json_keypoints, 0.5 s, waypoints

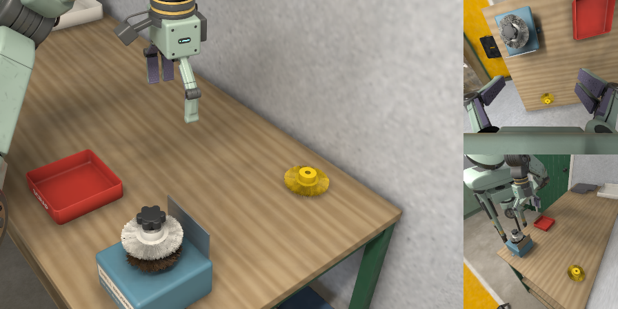R 574 -24 1158, 0 0 -100, 0 100 0, 120. Base. Camera 313 -716 1610, 37 70 -60, 90 -44 4
{"arm": {"points": [573.7, -23.8, 1277.7, 573.7, -93.9, 1157.8, 573.7, 46.1, 1157.6]}, "base": [0.0, 0.0, 0.000]}

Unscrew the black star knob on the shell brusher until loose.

{"arm": {"points": [559.4, -40.6, 1179.9, 536.8, -106.4, 1059.6, 582.5, 26.0, 1060.2]}, "base": [0.4, 0.0, 0.000]}
